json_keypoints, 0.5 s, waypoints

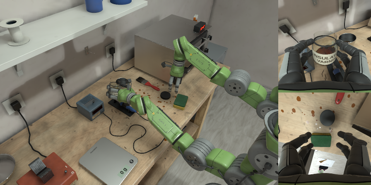R 579 -162 107, 0 0 -100, 31 -95 0, 69, tips 18 -42 146, 18 43 146, -18 43 147, -18 -43 146. L 806 83 125, 94 -23 -27, -30 -91 -28, 57, tips 18 37 146, 18 -36 147, -18 -39 147, -18 41 146. Camera 183 680 865, 46 -59 -67, -78 -62 1
{"right": {"points": [579.7, -162.0, 227.0, 565.5, -119.4, 107.2, 593.0, -204.1, 106.9], "thumb": [18.1, -42.3, 146.4], "index": [18.4, 42.7, 146.4], "middle": [-18.4, 42.7, 146.5], "ring": [-18.4, -42.7, 146.4]}, "left": {"points": [693.7, 110.6, 157.2, 794.4, 48.2, 114.2, 817.7, 118.5, 135.9], "thumb": [18.1, 37.2, 146.1], "index": [18.4, -35.9, 146.5], "middle": [-18.4, -39.3, 146.7], "ring": [-18.4, 41.0, 146.3]}}

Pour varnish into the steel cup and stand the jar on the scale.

{"right": {"points": [580.7, -162.2, 226.7, 565.7, -119.8, 106.8, 593.7, -204.7, 106.6], "thumb": [18.1, -42.5, 146.4], "index": [18.4, 43.0, 146.4], "middle": [-18.4, 43.1, 146.6], "ring": [-18.4, -43.1, 146.4]}, "left": {"points": [630.1, 224.3, 133.5, 730.6, 152.8, 120.4, 752.8, 211.3, 120.4], "thumb": [18.7, 32.2, 145.5], "index": [18.4, -27.9, 145.5], "middle": [-17.4, -25.1, 144.4], "ring": [-18.4, 26.0, 144.3]}}
